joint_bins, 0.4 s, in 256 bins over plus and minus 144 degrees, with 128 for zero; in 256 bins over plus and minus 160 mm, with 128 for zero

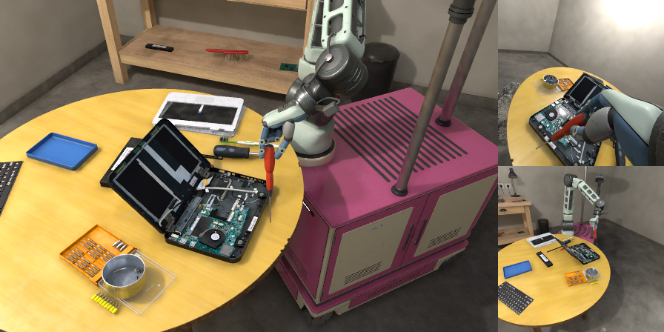R joints -22 -6 37 122 -49 57 121, 584 269 969, 23 20 -95, 86 -51 10, 3, tips 13 32 104, 16 61 108, 5 34 54, -8 32 49, -18 32 45. Camera 917 862 1523, -32 -68 -66, -91 42 0

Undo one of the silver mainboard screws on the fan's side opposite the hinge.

138 138 140 120 122 137 121 0 128 128 128 128 128 128 128 128 128 128 128 128 128 128 128
